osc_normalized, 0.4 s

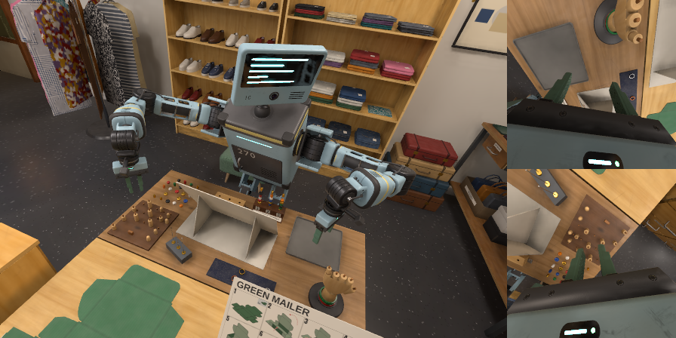R 544 -317 1018, 7 8 -100, 78 -63 0, 25. L 389 392 1014, 1 0 -100, 93 -37 1, 71. Base. Camera 1027 344 1703, -74 -29 -60, -42 90 10

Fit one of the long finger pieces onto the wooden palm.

[0.000, 0.000, 0.000, 0.000, 0.000, 0.000, 0.54, 0.000, 0.000, 0.000, 0.000, 0.000, 0.000, -0.29, -0.009, -0.108, -0.069]
